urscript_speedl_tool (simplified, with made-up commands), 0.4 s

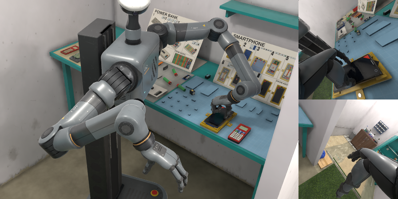R 60 773 711, 0 100 0, 95 0 -32, 96, tips 17 -13 122, 29 106 123, 6 107 125, -18 107 121. L 360 985 1312, 3 100 4, 85 0 -52, 31, tips 16 -14 124, 26 -79 125, 6 -45 64, -14 -42 57. Base. Camera 1026, 1 57 82, 100 -2 0

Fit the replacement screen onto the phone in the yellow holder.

right: speedl(in_tool([0.000, 0.000, 0.000, 0.00, 0.00, 0.00]), a=5)
right: rq_move(0)
right: set_thumb([0.000, 0.000, 0.000])
right: set_index([0.000, 0.000, 0.000])
right: set_middle([0.000, 0.000, 0.000])
right: set_ring([0.000, 0.000, 0.000])
left: speedl(in_tool([-0.002, 0.000, 0.018, 0.00, 0.00, 0.00]), a=5)
left: rq_move(212)
left: set_thumb([0.000, 0.000, 0.000])
left: set_index([0.000, 0.000, 0.000])
left: set_middle([0.000, 0.000, 0.000])
left: set_ring([0.000, 0.000, 0.000])
set_base([0.000, 0.000, 0.000])
